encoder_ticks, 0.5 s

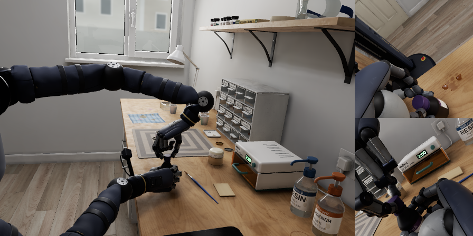R joints 32 -8 -63 72 -50 -32 150, 565 256 55, 36 91 -21, 93 -34 15, 32, tips 15 21 124, 20 68 126, 4 68 125, -12 63 121, -28 64 110. L joints 96 23 -114 48 122 -113 -159, 564 260 107, 0 0 -100, 100 -4 0, 24, tips 15 -28 124, 23 -67 125, 6 -67 125, -10 -40 66, -22 -39 59. Torso joints 612. Camera 370 -596 495, 24 93 -28, 97 -23 7
2408,1955,1331,2872,1482,1682,3752,32,15,21,124,20,68,126,4,68,125,-12,63,121,-28,64,110,3143,2311,751,2596,3435,761,240,24,15,-28,124,23,-67,125,6,-67,125,-10,-40,66,-22,-39,59,612

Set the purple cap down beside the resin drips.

2407,1955,1331,2865,1480,1683,3754,17,13,60,110,20,44,117,5,56,121,-12,59,119,-28,64,110,3134,2309,753,2589,3430,765,235,19,15,-30,124,24,-63,125,7,-63,125,-10,-41,66,-21,-39,60,612
